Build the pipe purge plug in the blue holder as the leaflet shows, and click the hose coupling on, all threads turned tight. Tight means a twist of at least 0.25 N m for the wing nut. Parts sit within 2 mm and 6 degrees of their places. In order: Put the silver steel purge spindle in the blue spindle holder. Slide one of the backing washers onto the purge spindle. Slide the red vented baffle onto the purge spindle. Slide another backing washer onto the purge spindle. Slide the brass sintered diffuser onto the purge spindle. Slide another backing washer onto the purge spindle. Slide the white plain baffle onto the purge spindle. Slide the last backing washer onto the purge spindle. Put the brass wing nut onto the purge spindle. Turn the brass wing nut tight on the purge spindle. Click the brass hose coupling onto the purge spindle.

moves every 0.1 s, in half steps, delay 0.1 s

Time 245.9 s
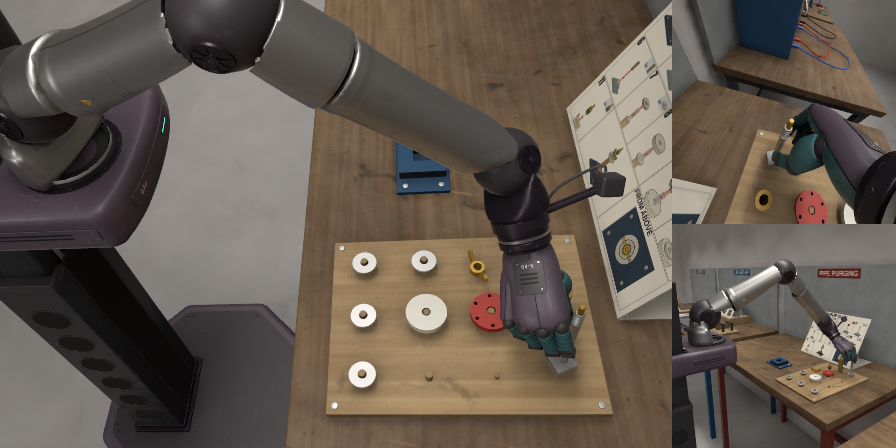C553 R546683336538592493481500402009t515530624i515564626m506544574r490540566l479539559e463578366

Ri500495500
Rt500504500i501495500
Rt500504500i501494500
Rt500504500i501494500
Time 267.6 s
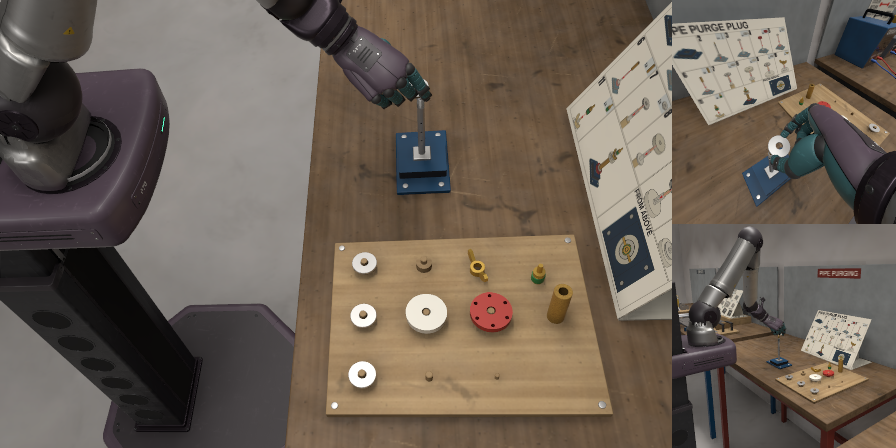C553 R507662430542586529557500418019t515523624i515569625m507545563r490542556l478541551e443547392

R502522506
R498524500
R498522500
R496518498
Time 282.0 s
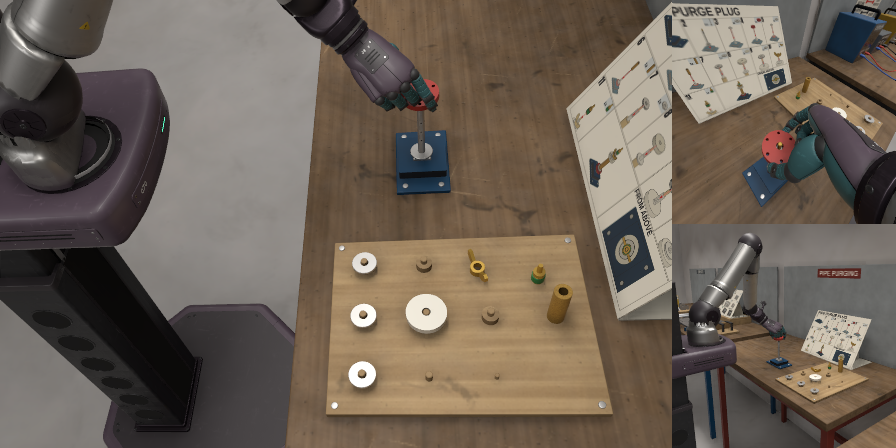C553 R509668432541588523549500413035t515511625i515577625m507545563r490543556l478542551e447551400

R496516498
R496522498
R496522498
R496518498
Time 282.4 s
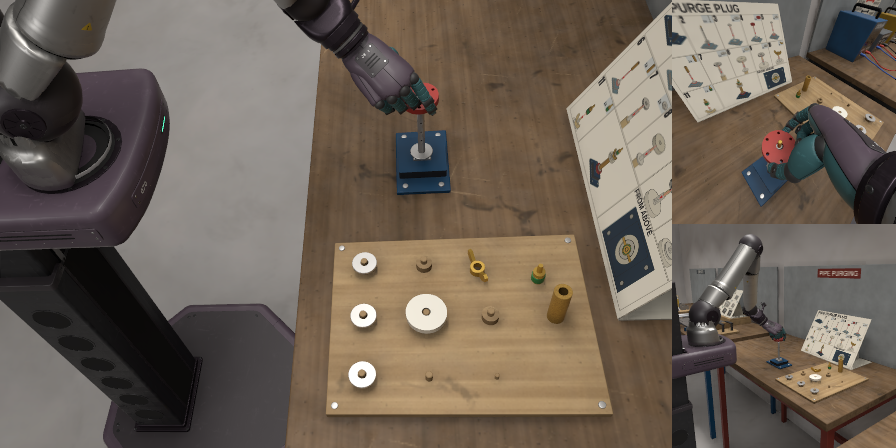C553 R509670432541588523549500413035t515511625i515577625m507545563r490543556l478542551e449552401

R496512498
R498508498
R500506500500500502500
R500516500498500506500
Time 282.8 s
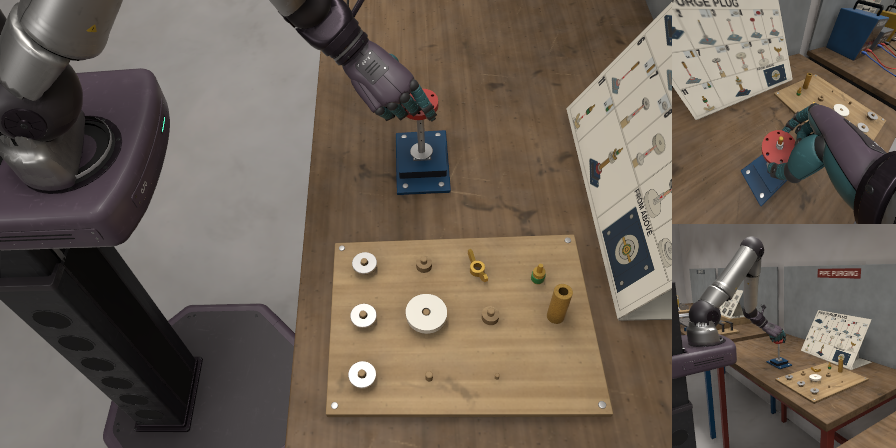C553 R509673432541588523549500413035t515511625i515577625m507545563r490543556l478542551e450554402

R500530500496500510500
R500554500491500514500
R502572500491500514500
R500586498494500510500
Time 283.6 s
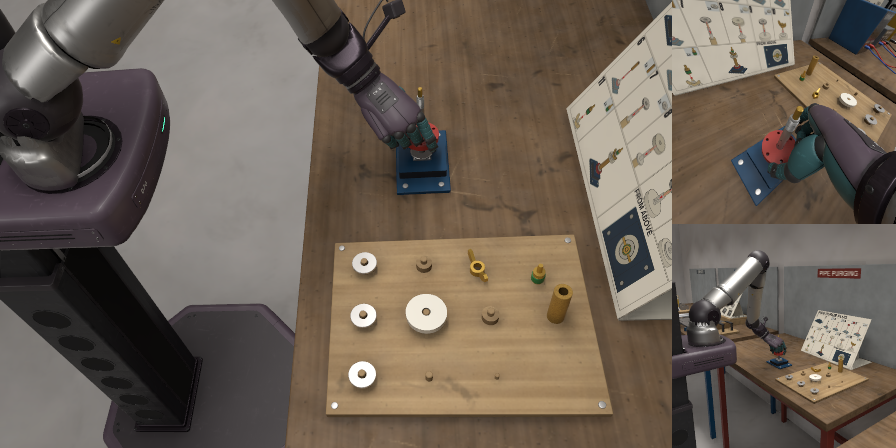C553 R509692433533593518549500413035t515511625i515577625m507545563r490543556l478542551e461568407

R496526498
R498512498
hold
hold
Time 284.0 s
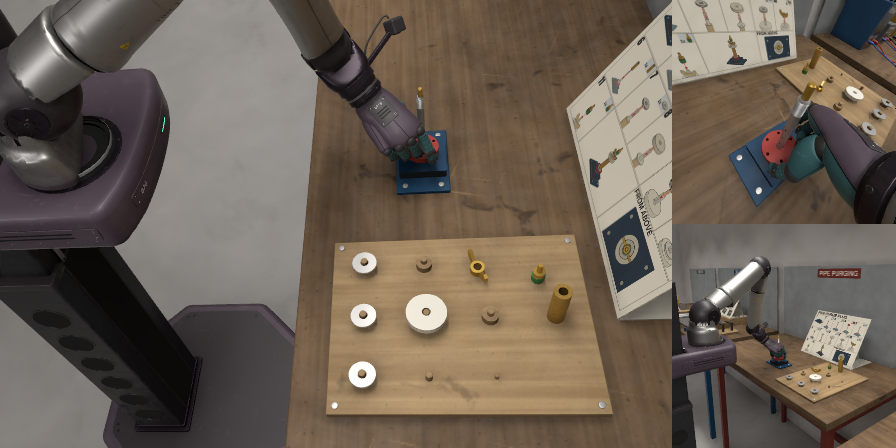C553 R509698433533593518549500413035t515511625i515577625m507545563r490543556l478542551e464573409

hold
Rt500509499i501491499
R494494496t500501500i500500501
R479480487t500498500i500502500
R461466472t500496500i500504500
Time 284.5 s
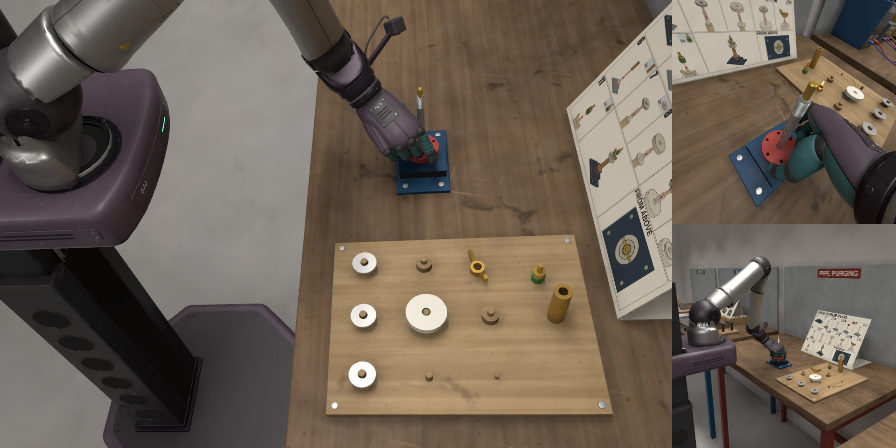C553 R509698432533593518549500413036t515510624i515578626m507545563r490543556l478542551e464573408

R447456445t500491500i500511499m500499503r500499502l500499501
R442456419500502500500t500494500m500500506r500497503l501498505
R443462397500504500500t500497500m500500506r500498506l500499504
R444470389500506500500i500502500m500500506r500499504l501498504
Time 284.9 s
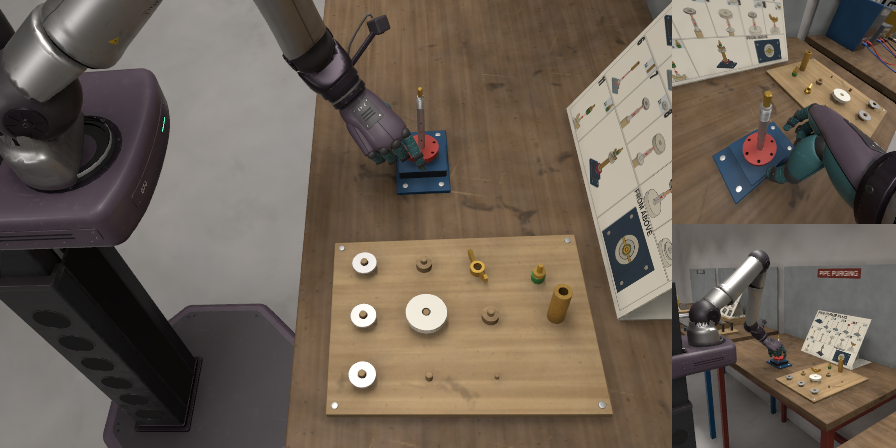C553 R502692425533593518549500413048t515503625i515588625m507544566r490541558l478541552e459565404

R444478385500506502500m499499505l500499504
R444484383500506502500m499499504r500500502l501499504
R444492381500506500500r500500502e481478435
R444500381500506500500r500500502
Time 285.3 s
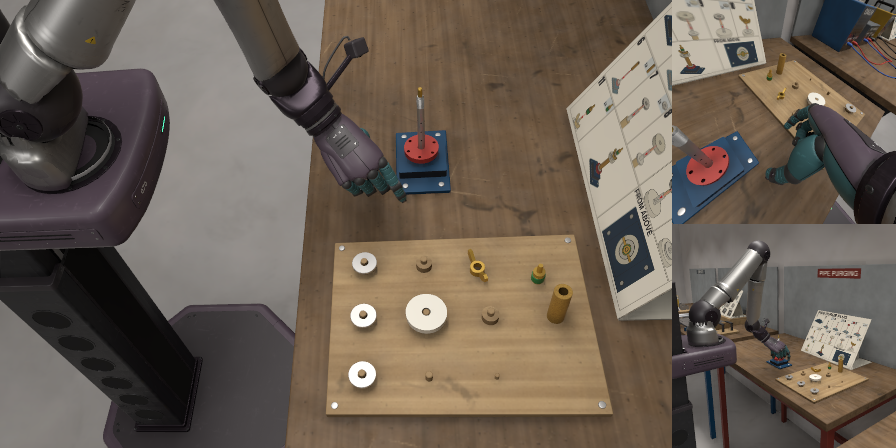C553 R493687407533593517546500411049t515503624i515590625m506543573r490540562l478539558e454557395

R446506383500506500500r500500502l500500501
R449512391r500500502
R456512410500504500500r500500502
R465510430
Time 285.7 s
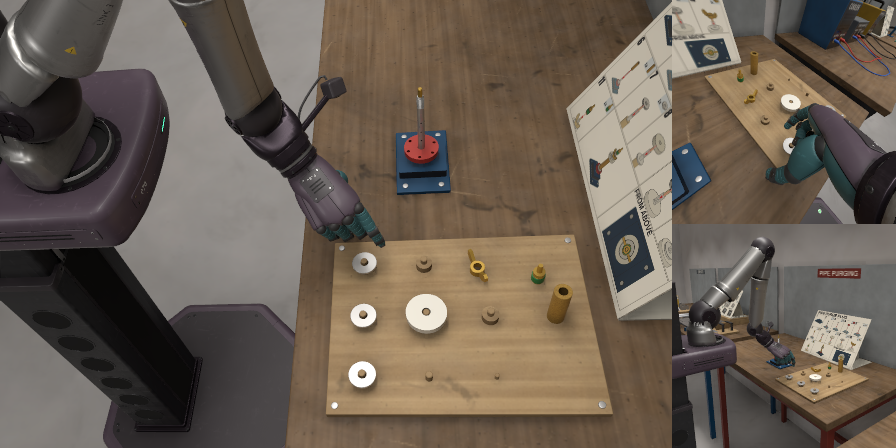C553 R484688387534593516544500410049t515503624i515590625m506543574r490540565l478539559e452556384

R478506457
hold
hold
hold
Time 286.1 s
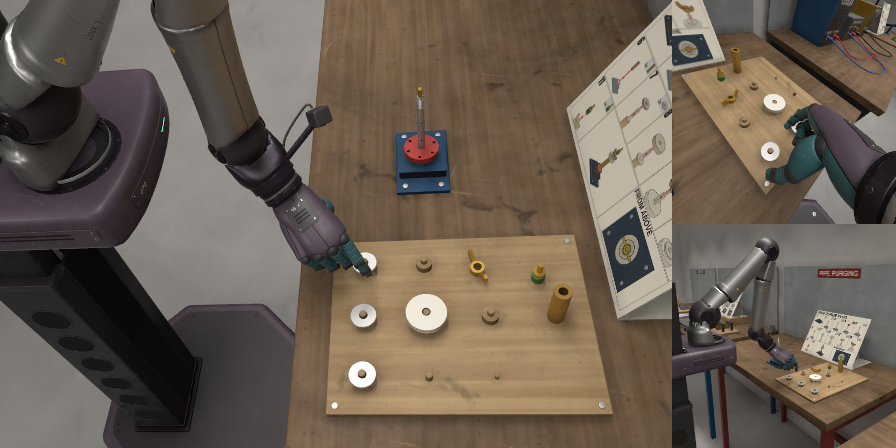C553 R480690378534593516543500410049t515503624i515590625m506543574r490540566l478539560e452557378

hold
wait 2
R502512500t500511500i500489500
R508526502
R512542505t500501500i500497500
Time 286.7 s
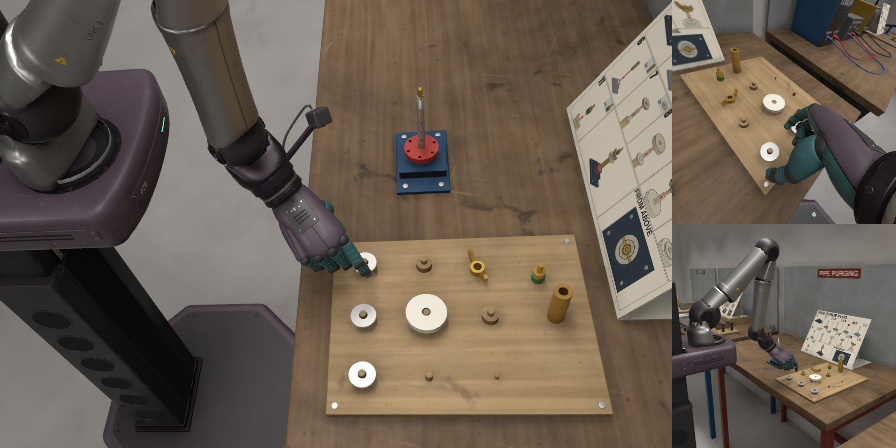C553 R480690378534593516542500409045t515505625i515588625m506543574r490540566l478539560e453558378

R512546505t500506500i501493500m500500499r500500499l501500499
R508542504t500502500i500498500m500500501r500500501l501500500
R504534502t500503500r500500501
R502522500t500501500i500498500r500500501
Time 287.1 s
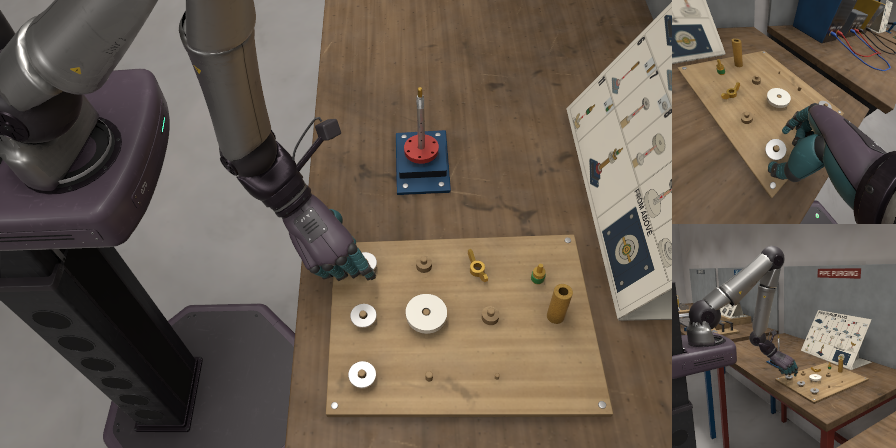C553 R482697379534593516542500409032t515514625i515578625m506543573r490540566l479539559e459565377

R500514500i500501500
R498506500
Ri500501500
hold
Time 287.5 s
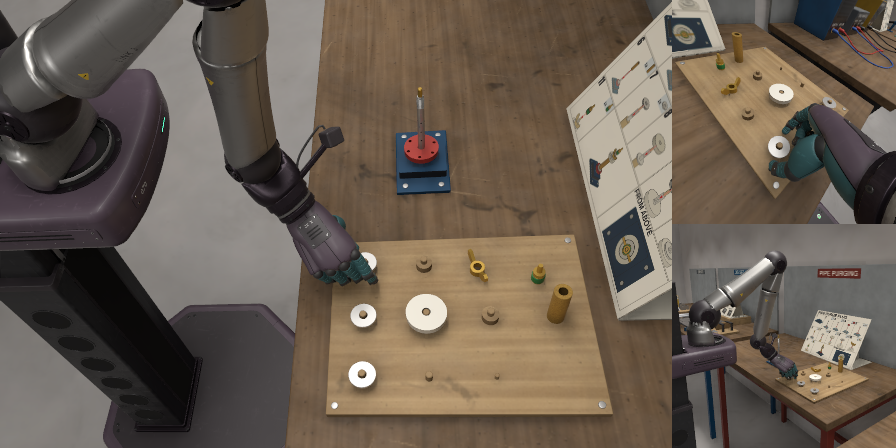C553 R482700379534593516542500409032t515514625i515579625m506543574r490540567l479539560e461569377

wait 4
R498500500
hold
hold
Rt500505500i500495500
hold
Rt500505500i500495500
Rt500505500i500495500
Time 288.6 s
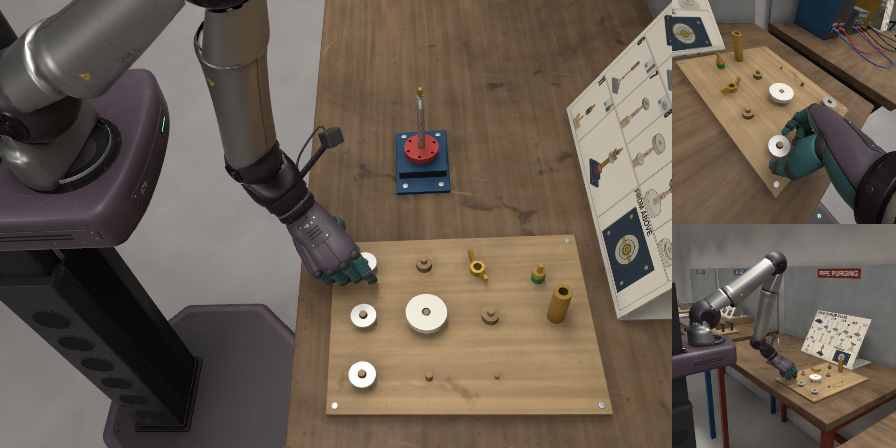C553 R482701379534593516542500409027t515518625i515575625m506543574r490540567l479539560e462569377

Rt500505500
Rt500505500i500495500
Rt500501500i500499500
Rt500505499i500495499m500501499r500500499
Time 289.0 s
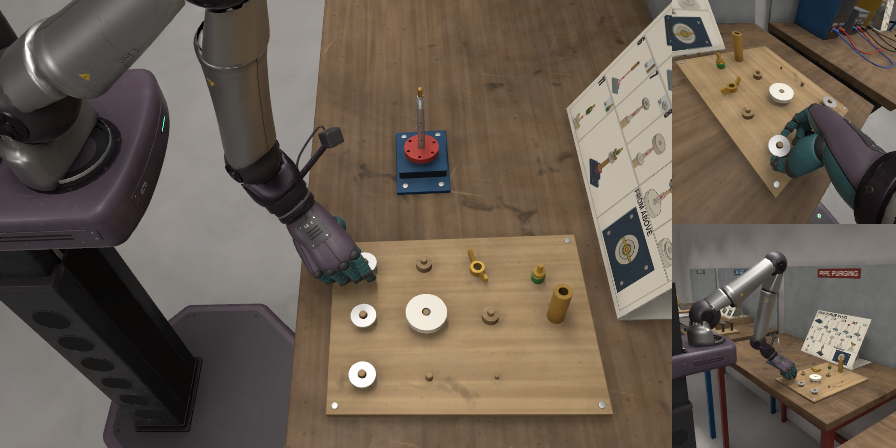C553 R482701379534593516542500409021t515522625i515572625m506543574r490540567l479539560e462569377

Rt501509498i501491498m500500497r500500497l500500498
Rt501512497i501488497l500500497
Rm500500497r500500497l501500497
Rt500511498i501488498m501500497r500500497l501501497
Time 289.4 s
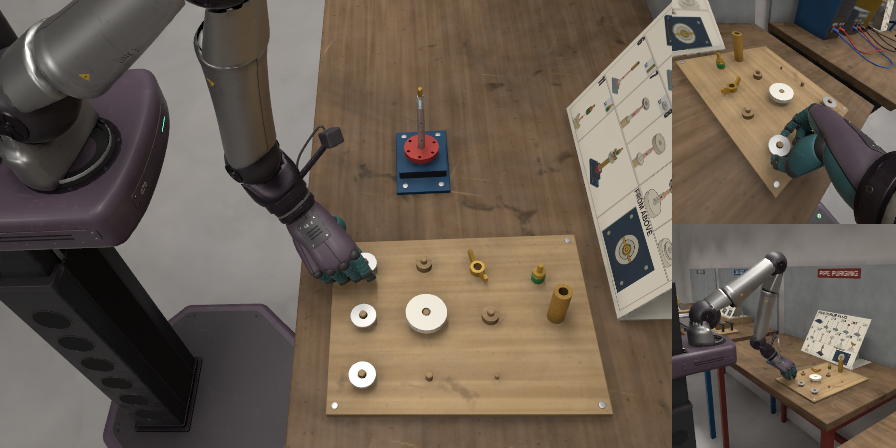C553 R482701379534593516542500409018t515524624i515571625m506543572r490540564l479539558e462569377

R498494500m501500497r500500497
R498486500m500500497r500500497l500500498
R500468502t501512497m500500497r500500497l500500498
R502446508
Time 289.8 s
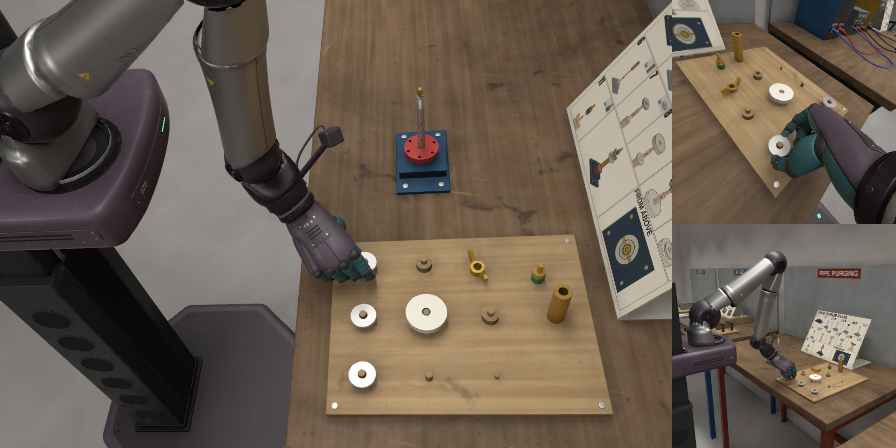C553 R482700379534593516542500409018t515523625i515570625m507543568r490540561l479540555e461569377

R511426525502498498500m500500497r500501497l500501498
R521416551502494494500
R534412572504492492500
R540412586504490492500m500501498r499501499l500501499
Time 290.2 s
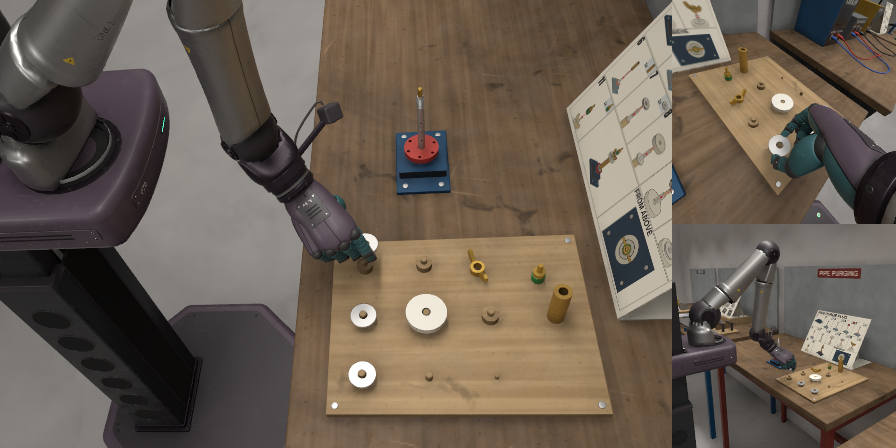C553 R484690383535592517543500410018t515524624i515570625m506543565r491541558l479540552e453557381

R544412590504490492500e428434540
R541412592504490492500
R543414594506490492500m500501499r500501499l500501499
R545418596506488490500
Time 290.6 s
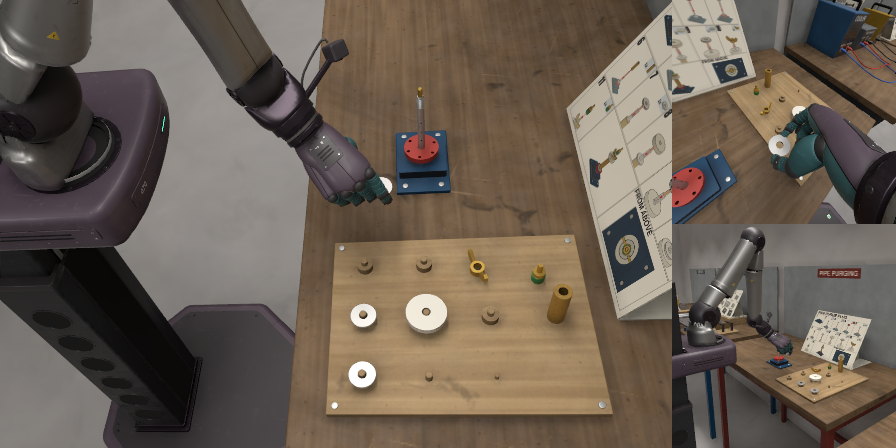C553 R491675398538590521548500412018t515524624i515570625m506544563r490542557l478541551e441546389

R547432600506488490500
R549448603504488490500
R545468598504490492500t500511498r500501500
R538482582504492494500
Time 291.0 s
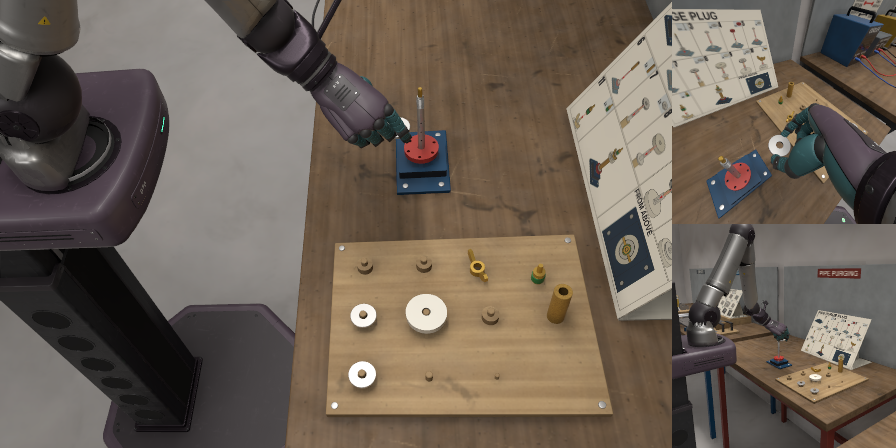C553 R500663415541587526554500416019t515524624i515570625m506545562r490542556l478542551e434541394

R525492557
hold
R503496510
hold
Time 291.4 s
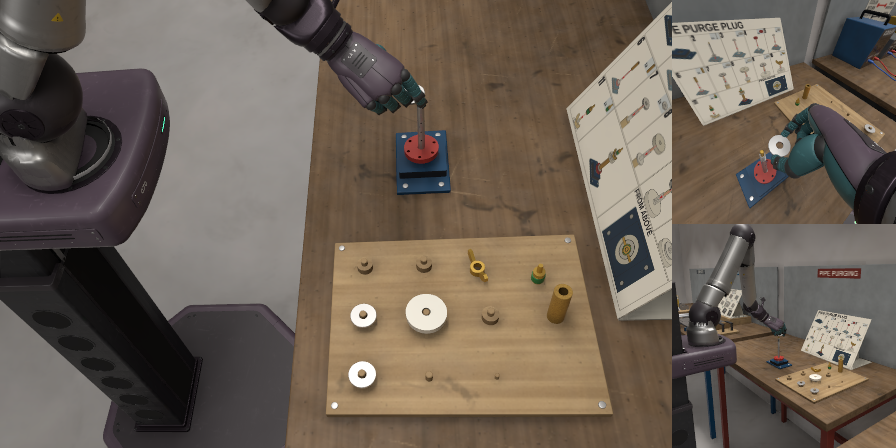C553 R505661426542586529557500418019t515524624i515570625m506545562r490543556l478542551e437543397

R498498498
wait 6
R498498496
hold
hold
R505500514
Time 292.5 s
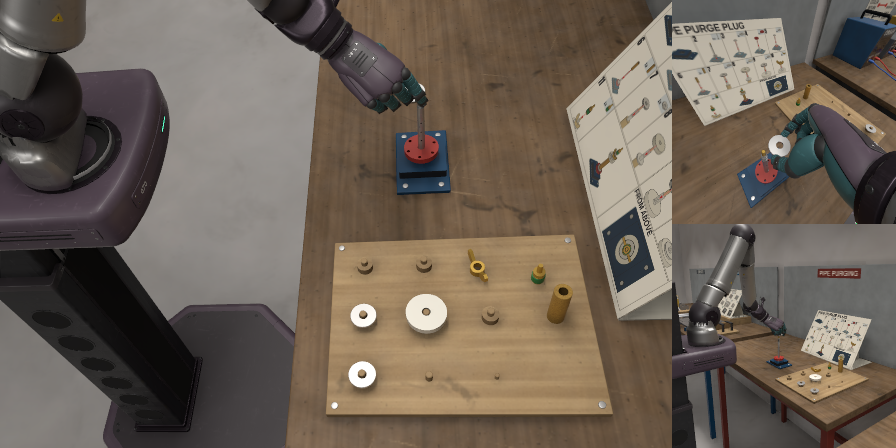C553 R505661427542586529557500418019t515524624i515570625m506545562r490543556l478542551e437543397

R513504529
R516508537
R512514531
R505518518
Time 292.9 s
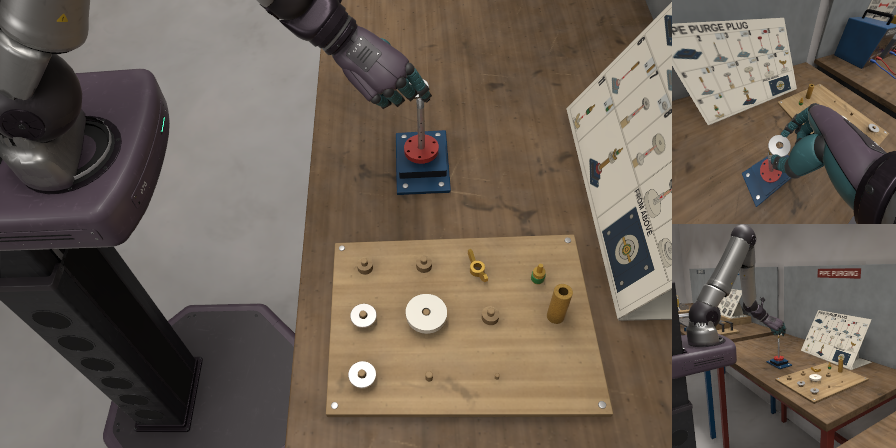C553 R507662430542586529557500418019t515524624i515570625m506545562r490543556l478542551e439545399

R500522506
R498524500
R498522498
R498518498
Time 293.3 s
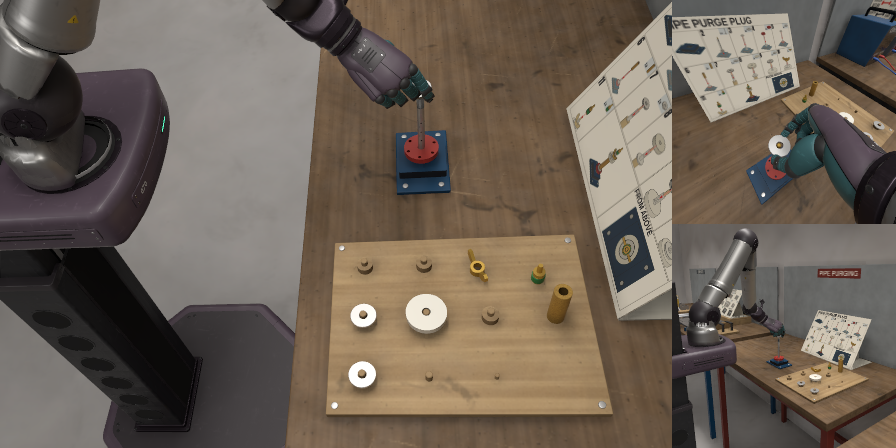C553 R508665433542586529557500418019t515524624i515570625m506545562r490543556l478542551e443548401

R498512498
R498508498
R500504500
hold
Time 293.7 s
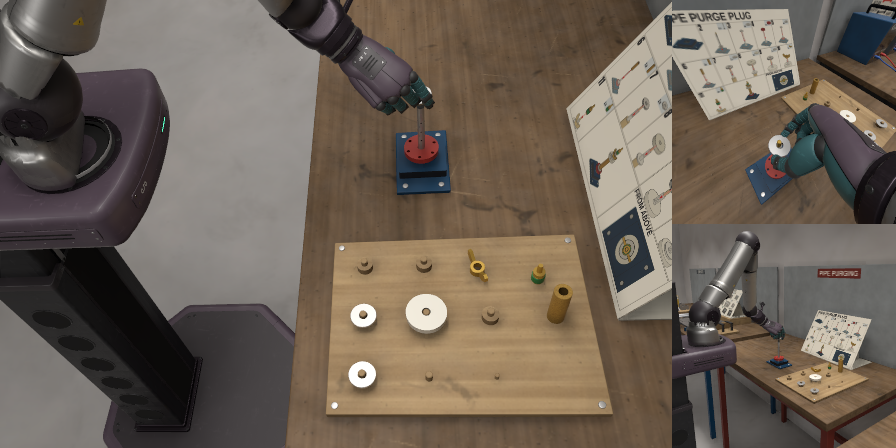C553 R508668433542586529557500418019t515524624i515570625m506545562r490543556l478542551e445549402

hold
hold
R496508498
R496518496t499511497i502488497
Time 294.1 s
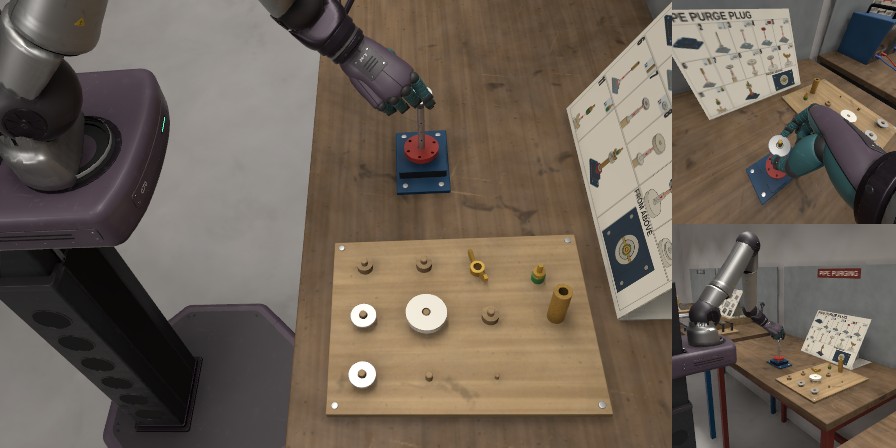C553 R508668433542586529557500418019t515524624i515570625m506545562r490543556l478542551e445550402

R496524496
R496522496
R496516498
R496512498
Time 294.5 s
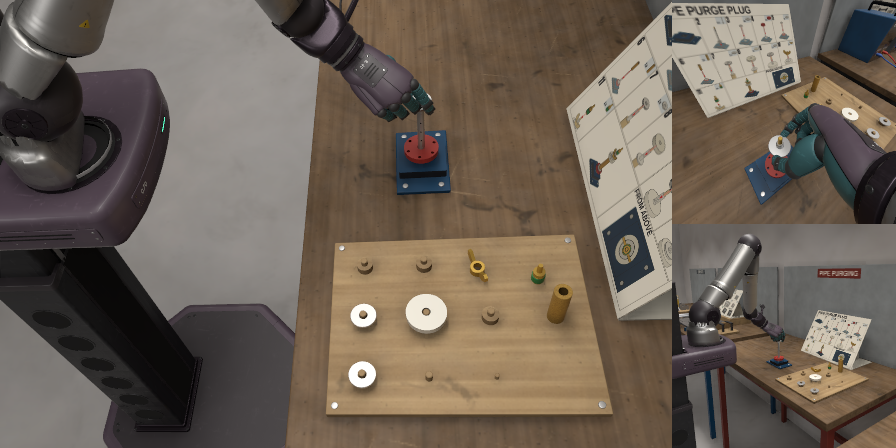C553 R508672433542586529557500418019t514523624i516569625m506545562r490543556l478542551e448552402

R498508498
R500508500
R500518500496500506500t502512498i501489498
R500536500491500514500
